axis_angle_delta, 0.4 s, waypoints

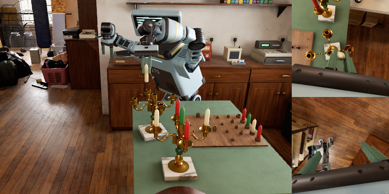R 320 -388 234, 0 0 -100, 0 -100 0, 110. L 605 448 347, 26 33 -91, 74 -67 -3, 17. Base. Camera 1362 1376 702, -58 -72 -38, -78 63 1

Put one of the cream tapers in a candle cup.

right position: 0.0 0.1 -0.1
left position: 5.5 -1.9 -2.0; rotation: 0.03 -0.03 -1.00 13.4; gripper: 1.2
base: 0.0 0.0 0.0
